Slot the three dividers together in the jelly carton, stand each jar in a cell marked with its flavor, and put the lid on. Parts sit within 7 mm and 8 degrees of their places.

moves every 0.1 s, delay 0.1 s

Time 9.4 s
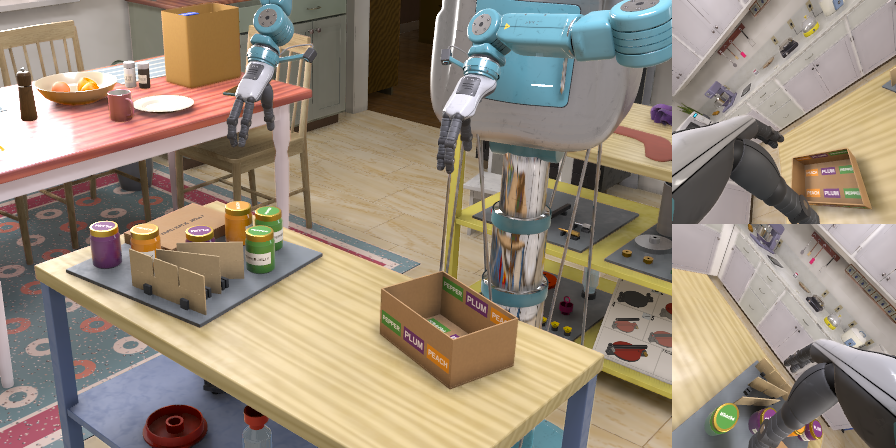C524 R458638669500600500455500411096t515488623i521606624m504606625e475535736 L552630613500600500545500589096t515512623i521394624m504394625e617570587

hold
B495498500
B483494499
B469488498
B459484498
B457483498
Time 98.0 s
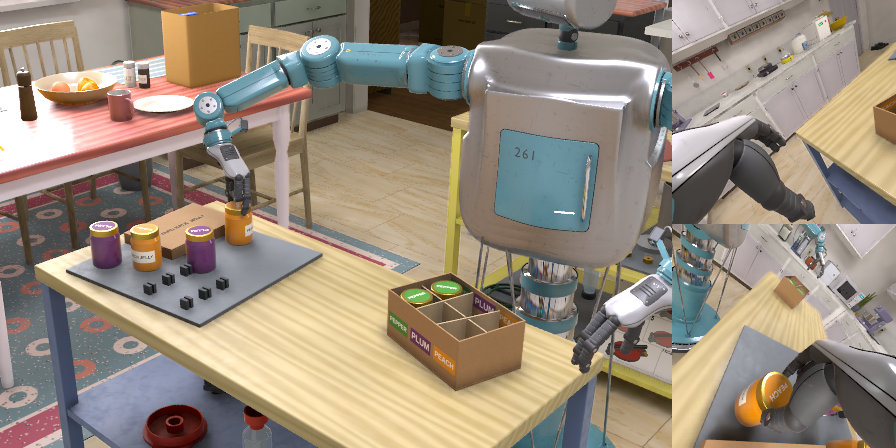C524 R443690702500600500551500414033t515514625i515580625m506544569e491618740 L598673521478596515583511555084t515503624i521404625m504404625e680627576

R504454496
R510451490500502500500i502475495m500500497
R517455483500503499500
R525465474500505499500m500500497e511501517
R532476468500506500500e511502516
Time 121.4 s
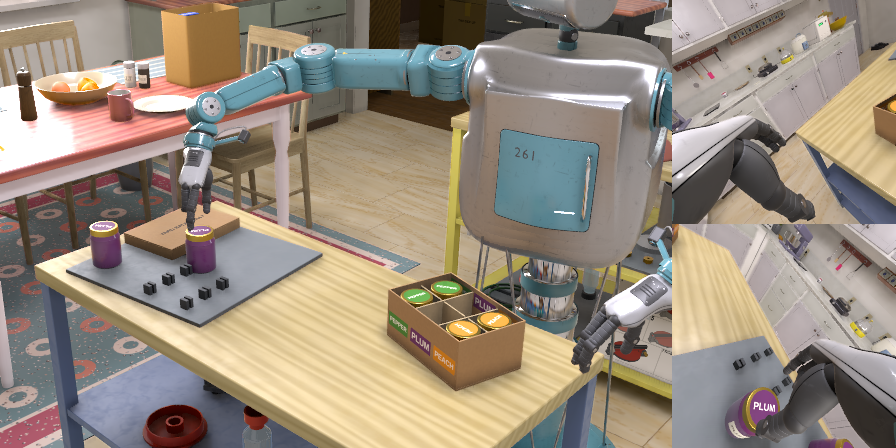C524 R427682665500600500476500403050t515502625i515591626m506543574e487620729 L598673521478596515583511555084t515503624i521404625m504404625e680627576

hold
R500500500
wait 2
R500505503
R501510505500501501500
R501515506
R501518506i500498500
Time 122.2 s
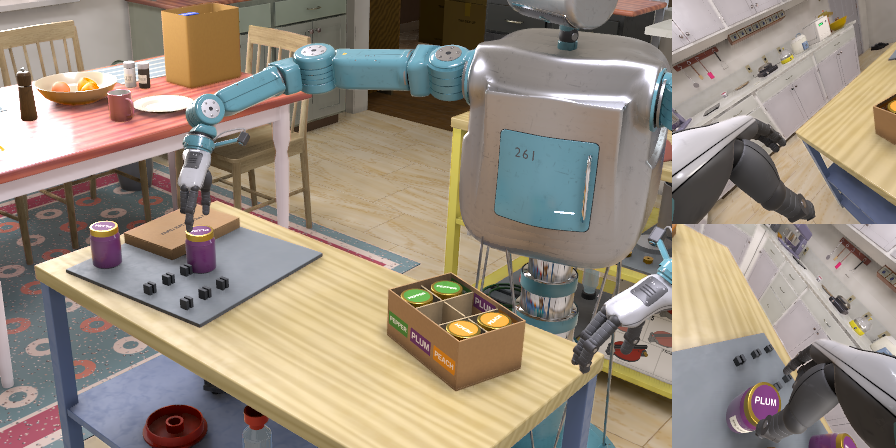C524 R427685667500600500475500403050t515502625i515591626m506543574e487620730 L598673521478596515583511555084t515503624i521404625m504404625e680627576

R500516504t501503500i500496500
R500513501i500496500
R500507500t500503500i500496500
Rt500503500i500496500
Rt500503500i500496500
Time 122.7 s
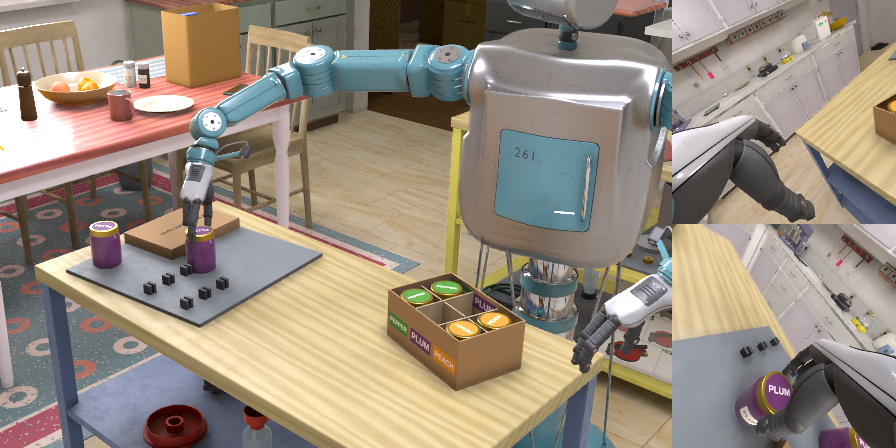C524 R427692668499600500475500403044t515506625i515585626m506543574e487622729 L598673521478596515583511555084t515503624i521404625m504404625e680627576

Rt500503500i500496500
Rt500503500i500496500
Rt500503500i500495500
R500501500t500503500i500501500
Rt500503500
R500500500t500503500
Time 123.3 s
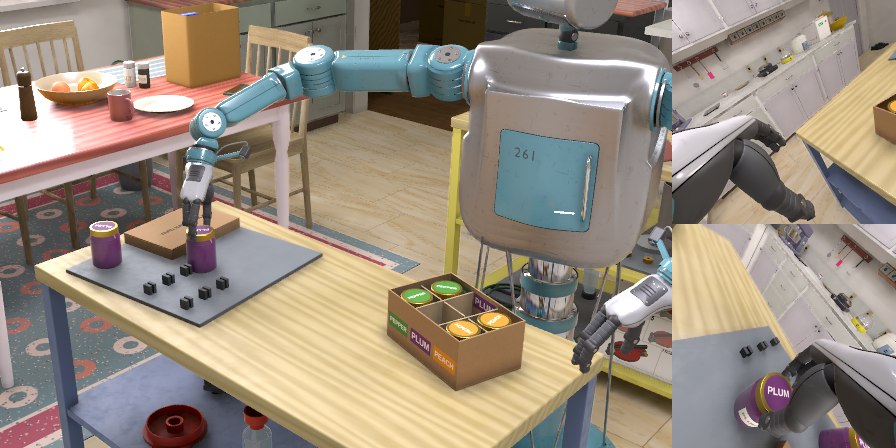C524 R427692668499600500475500403037t515510625i515581626m506543574e487622729 L598673521478596515583511555084t515503624i521404625m504404625e680627576

Rt500506499i500490499m500500499
Rt501515498i502481497m500500497
Rt501522496i502474495
R500499500i502478496m500500497
R500491500t501525496i502475495m500500497
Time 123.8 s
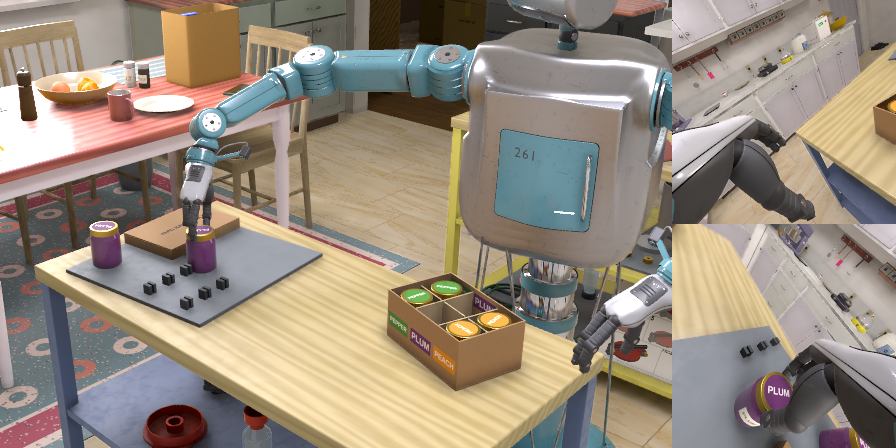C524 R427692668499600500475500403033t515513624i515578625m506543571e487622729 L598673521478596515583511555084t515503624i521404625m504404625e680627576

R500481500m500500497
R502467499m500500497
R505455497
R513451493i503476495m500500497
R521455488
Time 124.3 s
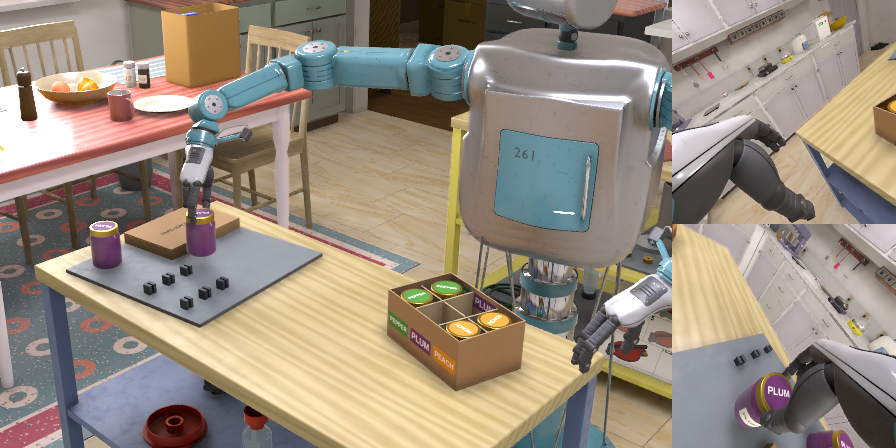C524 R429676667499600500475500403033t515512624i515578625m506543567e488617734 L598673521478596515583511555084t515503624i521404625m504404625e680627576

R532466482m500500497
R540476478
R545488475
R547495474m500501499
R548500473
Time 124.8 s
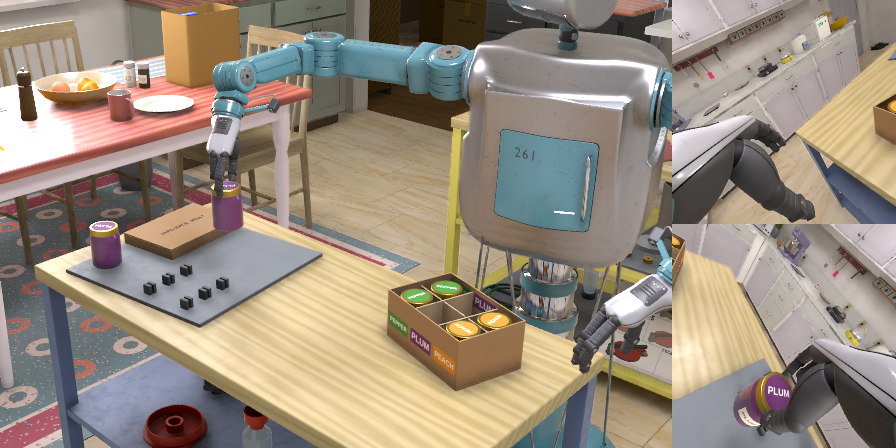C524 R448663656499600501475500403033t515512624i515578625m506543564e491614740 L598673521478596515583511555084t515503624i521404625m504404625e680627576

R548501473
R548501473
R548501473
R548501473
R548501473500500499500
